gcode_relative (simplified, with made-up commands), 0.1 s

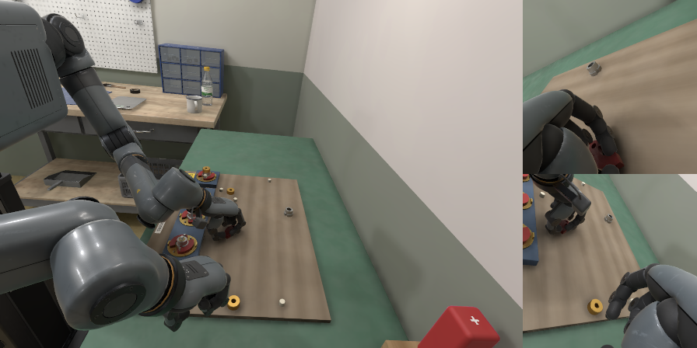R 502 -266 108, 0 0 -100, 69 72 0, 14, tips 18 25 108, 26 68 109, 6 44 75, -13 40 67. L 536 2 11, 9 3 -100, -80 -59 -9, 3, tips 18 -31 107, 25 -55 109, 6 -45 63, -13 -42 57. Base. Camera 558 -513 512, 8 86 -51, 99 -4 10

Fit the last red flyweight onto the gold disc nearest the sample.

T1 G91 G1 X0.0 Y0.0 Z0.0 A0.0 B0.0 C0.0 S15.5
T2 G91 G1 X-0.1 Y0.0 Z0.5 A0.0 B0.0 C0.0 S1.2
T2 M100 (thumb) -1.0 2.0 1.0
T2 M100 (index) 0.0 -2.0 2.0
T2 M100 (ring) 0.0 1.0 1.0
